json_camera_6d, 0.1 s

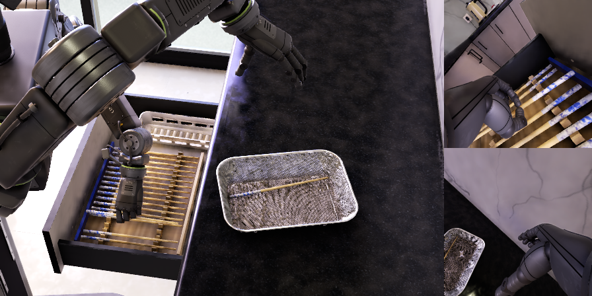R 79 -125 1109, -2 70 71, 99 10 -7, 81, tips 13 -10 103, 18 89 104, 3 90 105, -11 90 102, -24 88 86. L -244 176 1670, -5 72 70, 13 -69 72, 0, tips 15 -32 91, 17 -46 92, 5 -38 54, -8 -35 48, -18 -35 43. Base. Camera 1362, 1 -70 -71
{"right": {"position": [0.079, -0.125, 1.109], "rotation": [0.118, -0.707, 0.698, 0.993, 0.098, -0.069], "gripper": 0.081, "thumb": [0.013, -0.010, 0.103], "index": [0.018, 0.089, 0.104], "middle": [0.003, 0.090, 0.105], "ring": [-0.011, 0.090, 0.102], "little": [-0.024, 0.088, 0.086]}, "left": {"position": [-0.244, 0.176, 1.670], "rotation": [-0.991, -0.124, 0.055, 0.126, -0.687, 0.716], "gripper": 0.000, "thumb": [0.015, -0.032, 0.091], "index": [0.017, -0.046, 0.092], "middle": [0.005, -0.038, 0.054], "ring": [-0.008, -0.035, 0.048], "little": [-0.018, -0.035, 0.043]}, "base": [0.000, 0.000, 0.000]}

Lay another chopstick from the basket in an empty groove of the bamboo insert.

{"right": {"position": [0.080, -0.124, 1.108], "rotation": [0.118, -0.707, 0.697, 0.993, 0.098, -0.069], "gripper": 0.081, "thumb": [0.013, -0.010, 0.103], "index": [0.018, 0.089, 0.104], "middle": [0.003, 0.090, 0.105], "ring": [-0.011, 0.090, 0.102], "little": [-0.024, 0.088, 0.086]}, "left": {"position": [-0.245, 0.202, 1.666], "rotation": [-0.991, -0.132, 0.010, 0.099, -0.689, 0.718], "gripper": 0.000, "thumb": [0.016, -0.036, 0.089], "index": [0.017, -0.041, 0.089], "middle": [0.005, -0.037, 0.054], "ring": [-0.008, -0.035, 0.048], "little": [-0.018, -0.035, 0.043]}, "base": [0.000, 0.000, 0.000]}
